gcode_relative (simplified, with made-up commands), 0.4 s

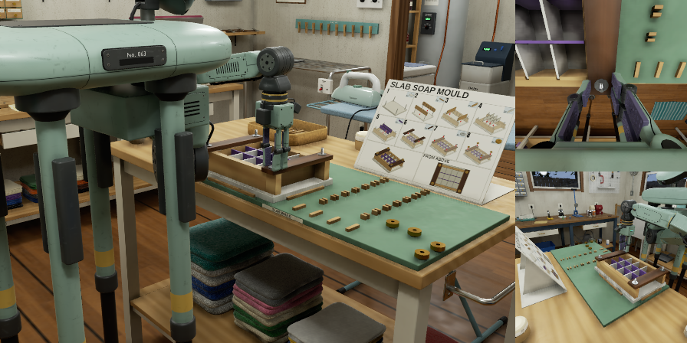R 480 -56 957, 0 0 -100, -9 -100 0, 34. Base. Camera -531 -917 1354, 71 64 -31, 67 -74 1

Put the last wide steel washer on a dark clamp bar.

G91 G1 X0.8 Y-10.3 Z26.7 A0.0 B0.0 C1.3 S34.4
